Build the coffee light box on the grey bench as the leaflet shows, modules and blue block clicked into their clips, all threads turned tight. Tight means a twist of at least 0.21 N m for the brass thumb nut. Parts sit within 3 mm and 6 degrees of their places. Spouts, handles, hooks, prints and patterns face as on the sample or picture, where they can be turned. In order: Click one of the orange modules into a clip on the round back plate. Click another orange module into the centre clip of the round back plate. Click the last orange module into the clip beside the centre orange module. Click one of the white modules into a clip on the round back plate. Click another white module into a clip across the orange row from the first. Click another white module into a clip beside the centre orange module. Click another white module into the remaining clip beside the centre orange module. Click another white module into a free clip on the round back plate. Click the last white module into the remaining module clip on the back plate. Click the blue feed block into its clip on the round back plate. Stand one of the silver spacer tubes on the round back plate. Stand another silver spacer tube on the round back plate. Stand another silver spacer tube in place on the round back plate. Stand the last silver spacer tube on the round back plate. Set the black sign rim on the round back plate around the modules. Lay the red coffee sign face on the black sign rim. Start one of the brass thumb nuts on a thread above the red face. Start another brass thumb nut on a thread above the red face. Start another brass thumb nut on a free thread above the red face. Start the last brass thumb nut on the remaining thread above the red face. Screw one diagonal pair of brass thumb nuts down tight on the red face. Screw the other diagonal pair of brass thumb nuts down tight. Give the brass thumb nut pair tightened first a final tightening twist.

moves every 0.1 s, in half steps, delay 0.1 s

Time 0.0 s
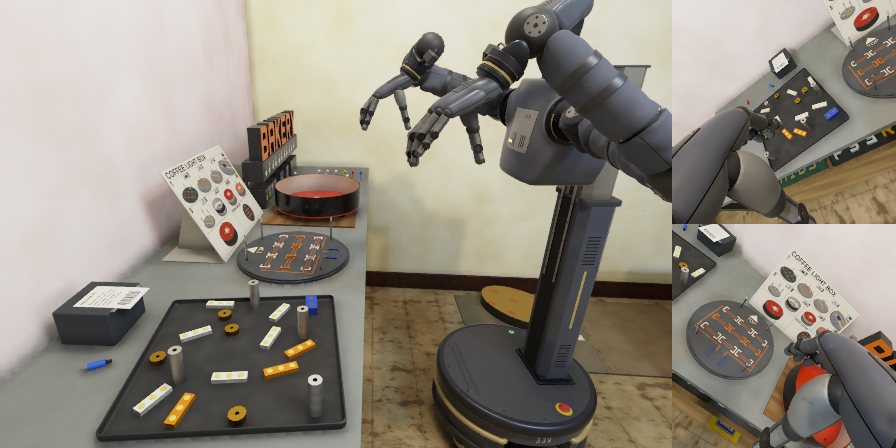C522 R536538515500600500400500499096t515488623i521606624m504606625r487607622l472604602e567504595 L550538413500600500600500501096t515512623i521394624m504394625r487393622l472396602e632538387

hold
Lm500502500
Li498500500m500519499r500511501l500502501
Li496500500m500544485r500542494l502524507
Li495500500m501555462r502563467l506554496
Lm502540457r503550448l507560468
Li498500500m502517470l505538455
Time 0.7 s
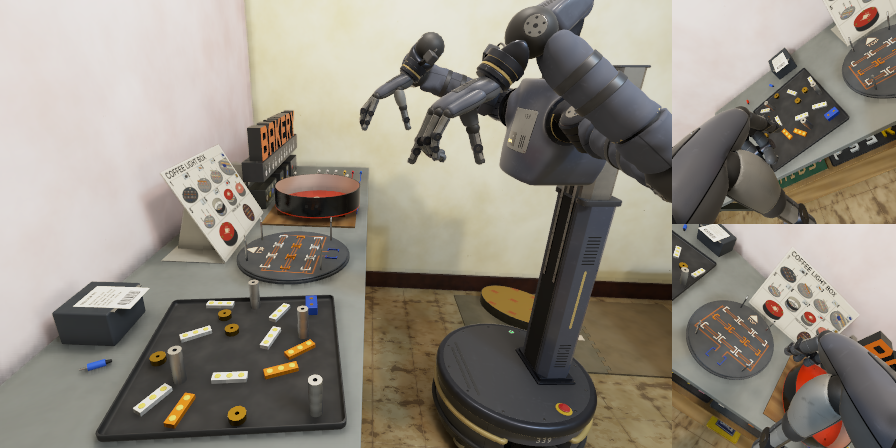C522 R536538515500600500400500499096t515488623i521606624m504606625r487607622l472604602e567504595 L550538413500600500600500501076t515512623i517395624m505448599r488450602l476439605e632538387

Lm501504488l501511465
Lm500501494l500500486
Lm500500495r500499495l500499494
hold
R503502500497500498500
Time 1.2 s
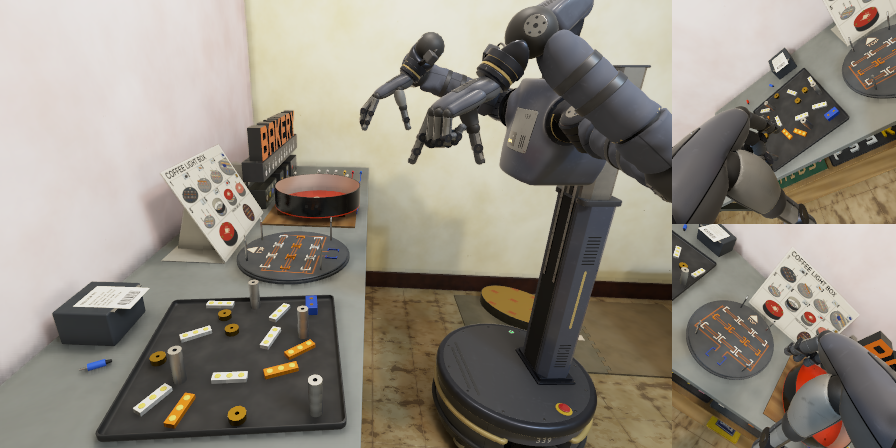C522 R536538515500600500400500499096t515488623i521606624m504606625r487607622l472604602e567504595 L550538413500600500600500501072t515512623i515394624m506457575r490460568l478462561e632538387

R506504499494500495500
R507506501492500491500e503500512
R510508497487500487500e505496517
R514510496482500483500e504500521
R518510497479502481500e504504527
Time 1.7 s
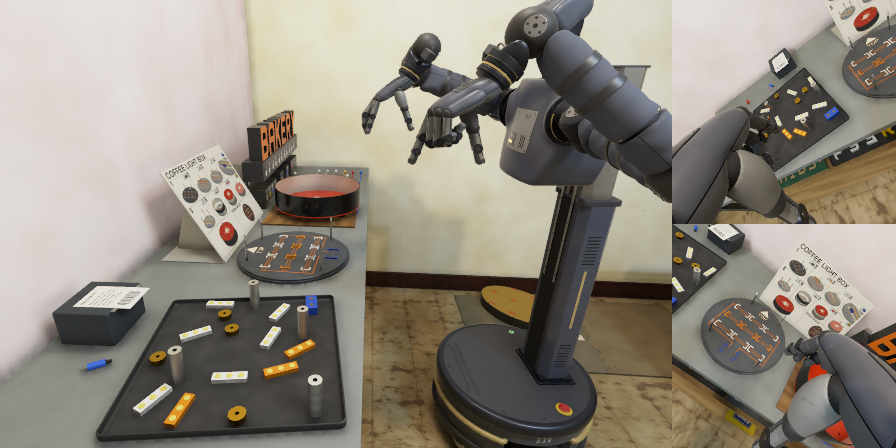C522 R538540514508599492400508498096t515488623i521606624m504606625r487607622l472604602e567505597 L550538413500600500600500501072t515512623i515394624m506457574r490460566l478461560e632538387

R522508495475504477500e506504531
R525506494470504474500e508506535
R529502492466506468500e510508539
R532494492463508466500e512508540
R533484491459512462500e515506545
